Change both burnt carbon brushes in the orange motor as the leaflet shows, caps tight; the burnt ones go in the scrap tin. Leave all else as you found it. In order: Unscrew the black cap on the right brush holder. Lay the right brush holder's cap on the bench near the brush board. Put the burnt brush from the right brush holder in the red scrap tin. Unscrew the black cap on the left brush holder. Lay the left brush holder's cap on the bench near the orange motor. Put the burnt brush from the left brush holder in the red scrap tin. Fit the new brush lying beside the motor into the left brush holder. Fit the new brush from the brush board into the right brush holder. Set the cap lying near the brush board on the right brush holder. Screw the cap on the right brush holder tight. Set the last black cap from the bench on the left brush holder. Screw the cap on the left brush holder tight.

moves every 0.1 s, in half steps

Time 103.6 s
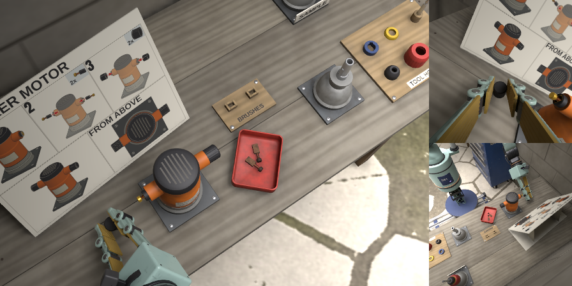C569 R458750299458563566557462573029e544590237

R502482501544490459500
R502482501541492455500
R503482499537496455500
R503482499532498452500
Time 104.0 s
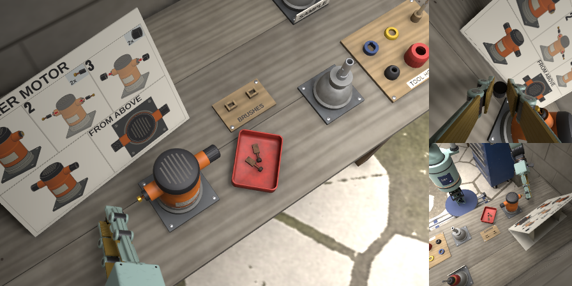C569 R458746300470556577537432563029e539595229

R502482501528500449500
R502480501524502449500
R502482501518504448500
R502484501511504448500
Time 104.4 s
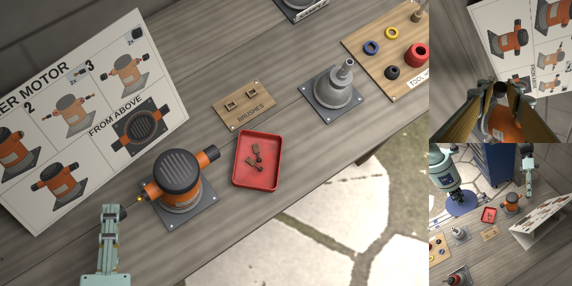C569 R459742300492551586503414551029e534602224

R502482504504506447500
R505482503499506448500
R505484503490508447500
R509484505484508450500
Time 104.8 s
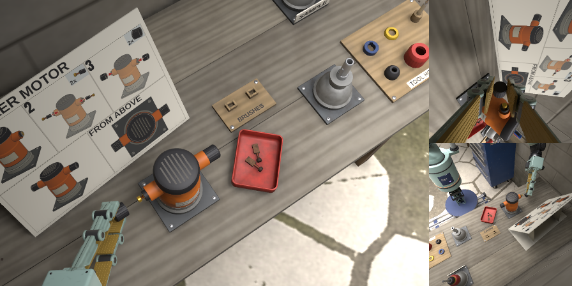C569 R460738300516553583473421556029e530609224

R509486508474506451500
R509486508466504451500
R510486506460502454500
R513490510457500460500
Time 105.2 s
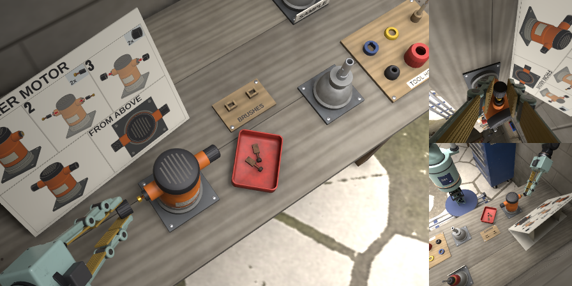C569 R462735301538563567451452573029e528615231

R519490514460498469500
R524494519469498479500
R528498519482500487500
R526500518
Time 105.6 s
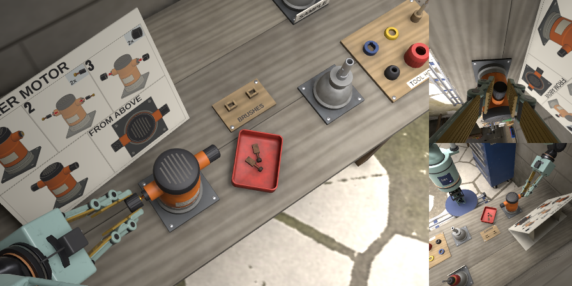C569 R466734304546570555445473579029e528616240

R519500514
R512498507500500500500
hold
hold
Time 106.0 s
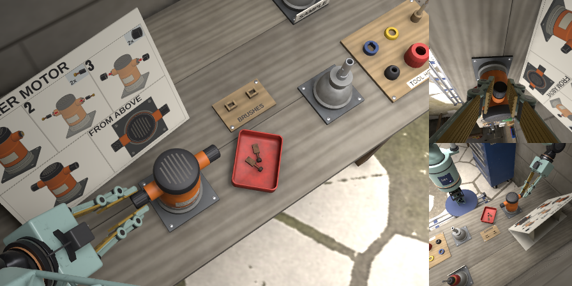C569 R469734306546570555445474580029e530615242

R503500502512500507500
R503500502526500516500
R504502500539500524500
R503502499545502530500
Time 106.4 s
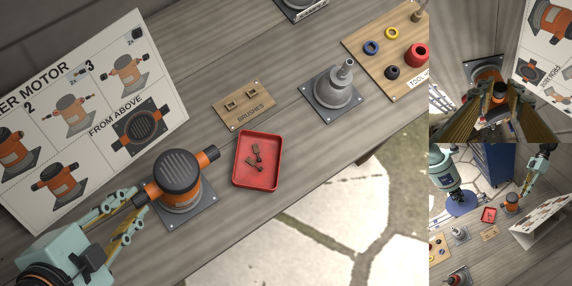C569 R469734306535562570450449570029e531610236

R503502499550502533500
R503502499550504533500
R502502501549506535500
R503502502549506535500
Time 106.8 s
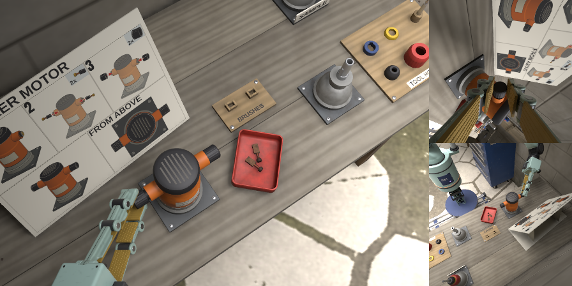C569 R469734306522541588466418547029e529612225

R503502502549504535500
R503502502548504536500
R502502501545504534500
R500502500540504531500
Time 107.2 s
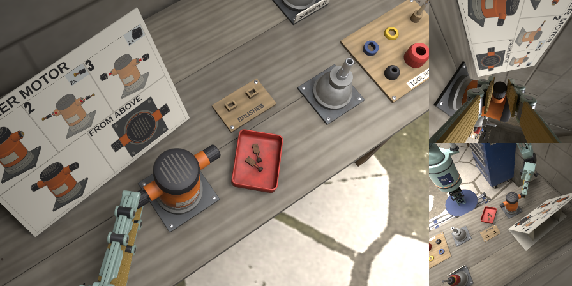C569 R469735305516507598493401508029e521628220

R498500499524502522500
R497500498510500511500
hold
hold
R498500499
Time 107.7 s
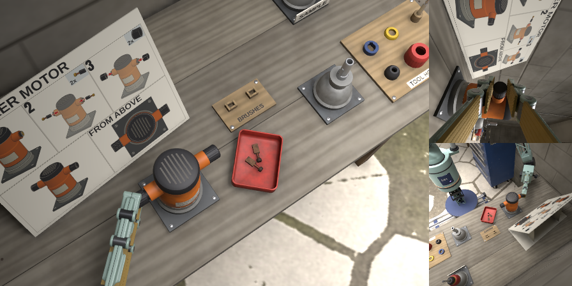C569 R469735305516499599500400499029e518636220

R500500500499500502510
R500500500499500502508
hold
hold
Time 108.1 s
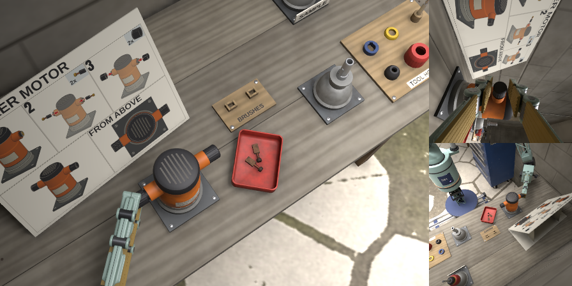C569 R469735305516500599500400499037e518636220

R501500503498500499500
R502498501491494495500
R503498499485484491500
R507494497473474486500
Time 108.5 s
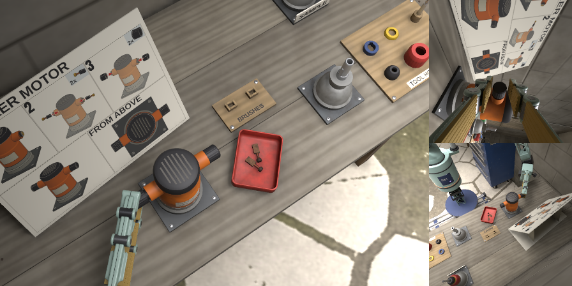C569 R469735305511504599496400504037e520630220

R507498500464468483500
R509494501458466484500
R509494501456466485500
R509492501452468487500
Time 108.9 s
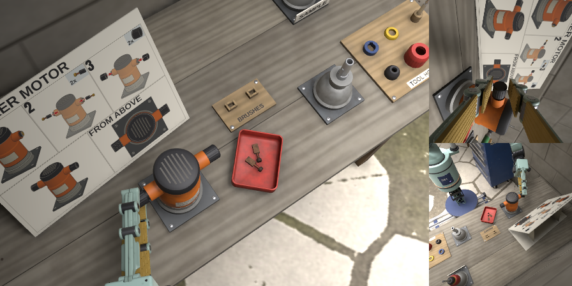C569 R471734305485532594478406528037e533605222

R509492501451470489500
R507494504451472491500
R507494504451474491500
R506492506452476494500
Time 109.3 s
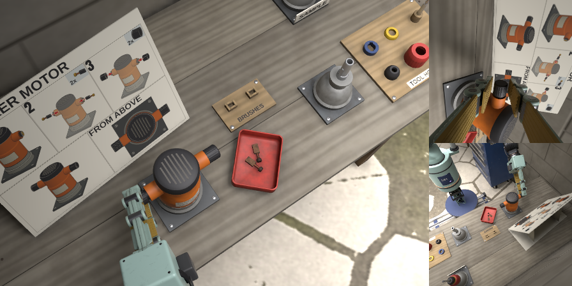C569 R473733306472556578467418547037e550581232

R506492506454476495500
R503492507460480497500
R503494507468486499500
R496492507478492501500
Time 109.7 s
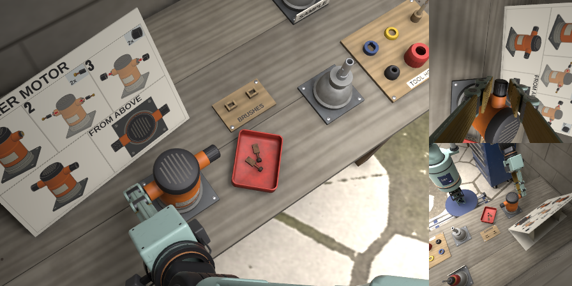C569 R474732307464575555457434562037e564569243

R492490514490496501500
R488498516
R485514521
R474536535
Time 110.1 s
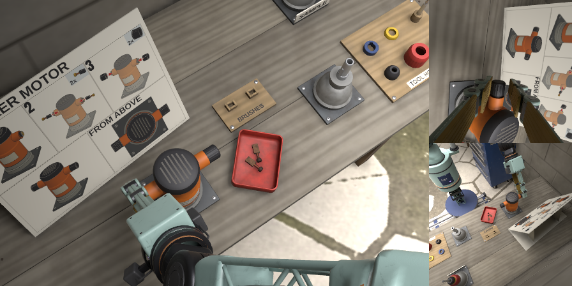C569 R472734309464577552456436563039e565569246

R465554549
R464554548
R474538535
R490526513
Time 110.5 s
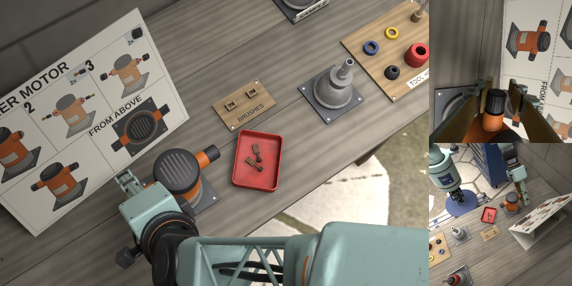C569 R467744317463577553456436563038e558578253

R505526491
R514514478
R515490476
R521462469
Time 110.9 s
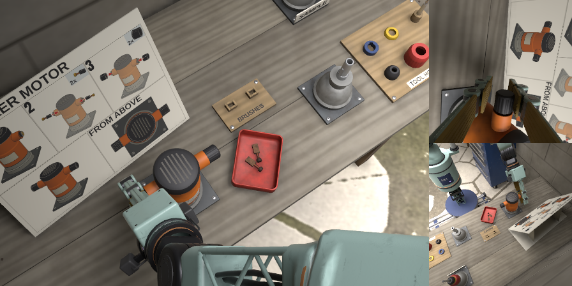C569 R469745314463577553457436563038e557578251

R531442456
R531442456
R523458467
R505474489
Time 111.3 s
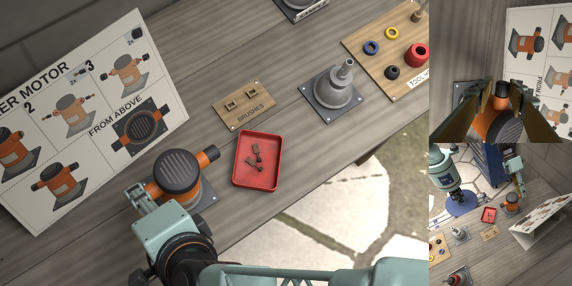C569 R474733307463576553457435563038e565569245

R493476507
R486490519
R485512524
R475536537
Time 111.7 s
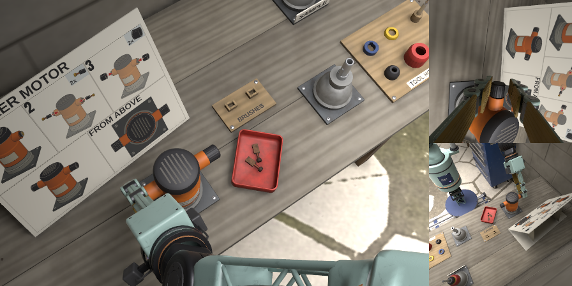C569 R472733308464577552456436563038e565569246

R465554549
R466554547
R474538535
R491524511
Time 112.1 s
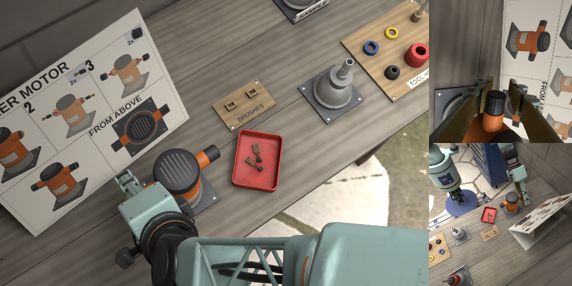C569 R467744317463577553456436563038e558578253

R505526491
R516514477
R516490477
R523462470
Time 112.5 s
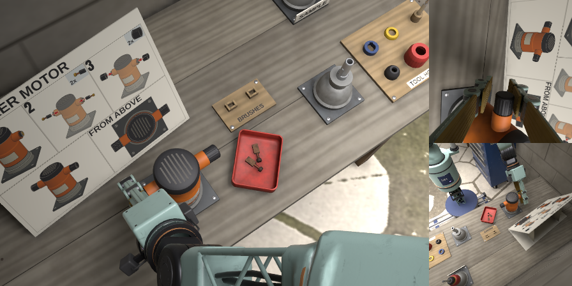C569 R469744313463577553456436563038e557579251

R531442456
R533440454
R526454462
R516478477
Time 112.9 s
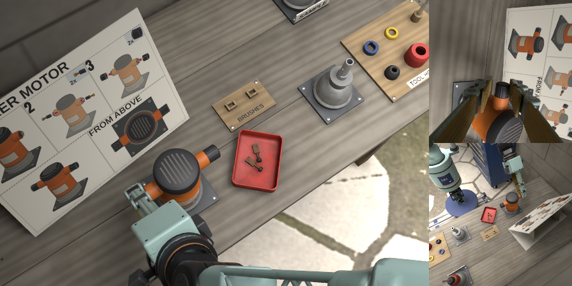C569 R474734307463576553457435563039e565569245

hold
R505498491
hold
hold
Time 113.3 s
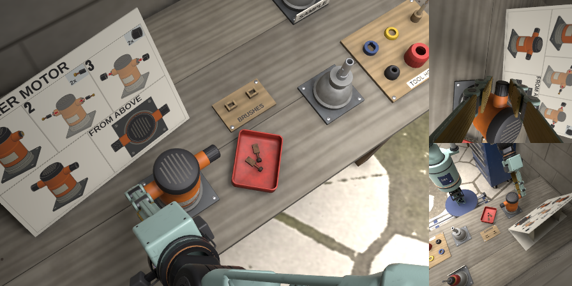C569 R475732306463576553457435563039e566568244

R498502499
R492504509498500499461
R491504511
hold
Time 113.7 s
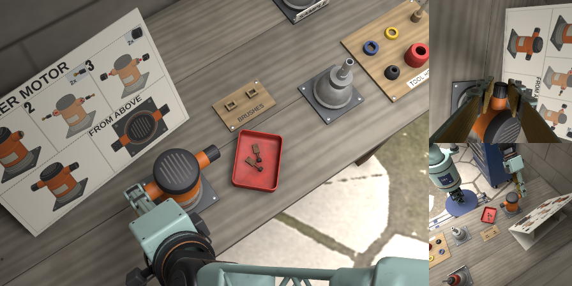C569 R473733307463577553456436563032e566569245

hold
hold
R503500499507500504500
R503500499517500510500
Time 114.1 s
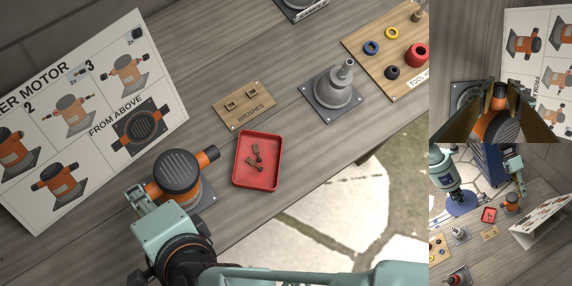C569 R473733307461573555458432560029e565569245

R503502499526502516500
R504502500526504516500
R503504502528504515500
R503504502529502518500
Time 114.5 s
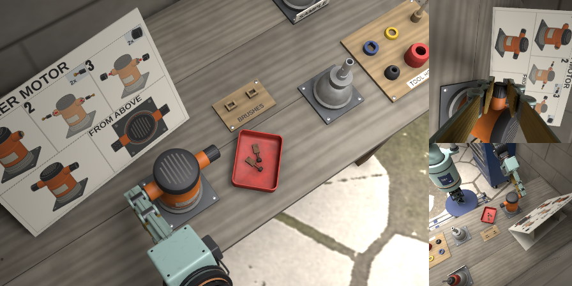C569 R474733306452556567468417546028e557576240

R501506503531502519500
R501504503531506519500
R501504503527506517500
R501502503522504514517
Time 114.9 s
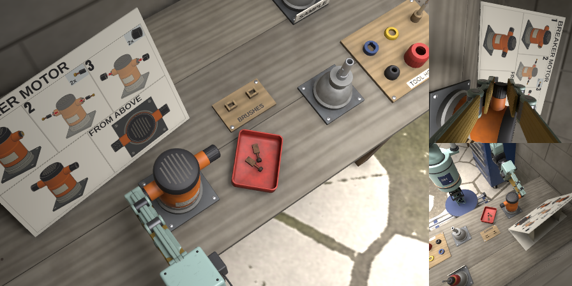C569 R474734306445529578483404524029e543592237

R502502501514502508500
hold
hold
R502500501
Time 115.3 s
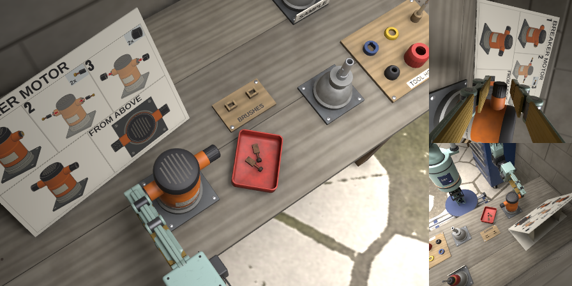C569 R474734306445524580486403520046e539597236

hold
hold
R507496488
R517490475
